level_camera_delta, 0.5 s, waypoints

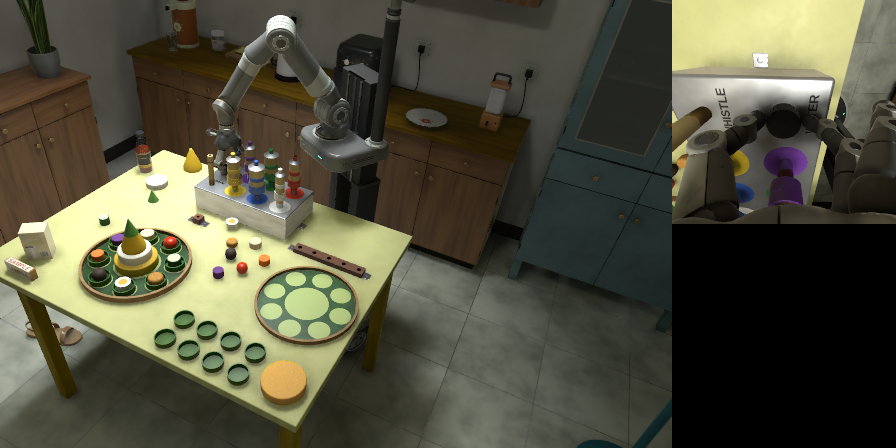R -371 1156 1887, 0 100 0, 46 0 89, 48, tips 0 -37 176, 30 117 164, 0 35 178, -30 115 165. Base. Camera 2133, 5 60 80, 100 -8 0

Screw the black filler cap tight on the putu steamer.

R500500500500375500495t500503500i500508493m500498500r500509492 B500500500
